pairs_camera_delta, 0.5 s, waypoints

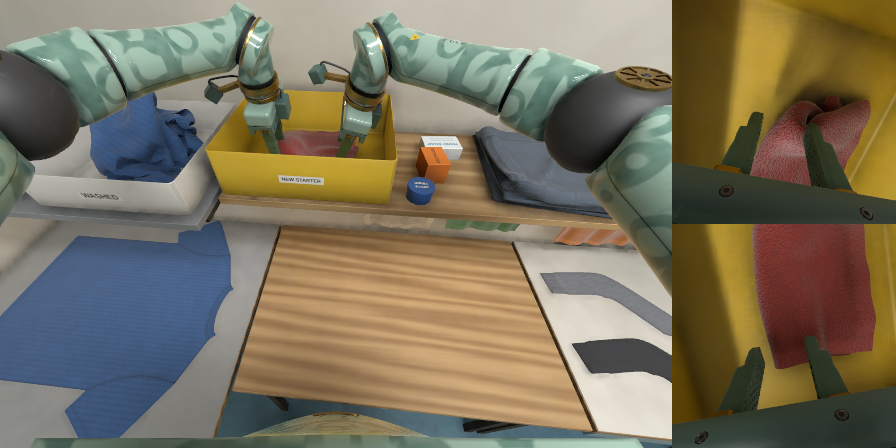R 14 -170 575, -25 43 87, 7 -89 46, 40. L -132 -181 588, 2 47 88, 9 -88 47, 40. Base. Head 0 48. Camera 825, 0 -67 -74

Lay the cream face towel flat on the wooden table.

R: position x=-1 y=-56 z=-113 rotation rx=+3.8 ry=+0.3 rz=-0.2 | L: position x=-3 y=-57 z=-113 rotation rx=+3.9 ry=+0.4 rz=-0.3
